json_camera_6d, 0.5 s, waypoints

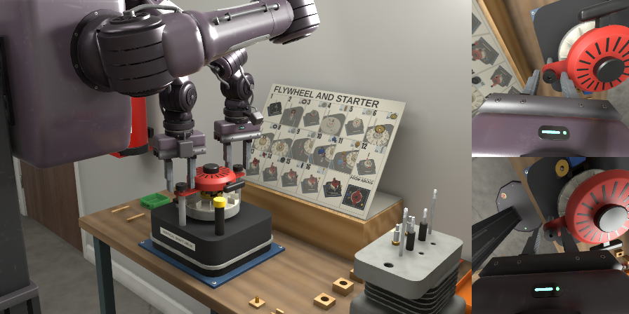R -128 64 1110, -1 95 30, 90 -13 43, 40. L 4 23 1237, 0 95 31, -90 14 -42, 40. Base. Camera 598, 0 -95 -30
{"right": {"position": [-0.128, 0.064, 1.110], "rotation": [-0.445, -0.269, 0.854, 0.896, -0.128, 0.426], "gripper": 0.040}, "left": {"position": [0.004, 0.023, 1.237], "rotation": [0.444, 0.275, -0.853, -0.896, 0.136, -0.423], "gripper": 0.040}, "base": [0.000, 0.000, 0.000]}

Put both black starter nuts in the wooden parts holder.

{"right": {"position": [-0.127, 0.063, 1.110], "rotation": [0.062, -0.299, 0.952, 0.998, 0.020, -0.059], "gripper": 0.014}, "left": {"position": [0.004, 0.022, 1.236], "rotation": [-0.065, 0.304, -0.950, -0.998, -0.018, 0.063], "gripper": 0.014}, "base": [0.000, 0.000, 0.000]}
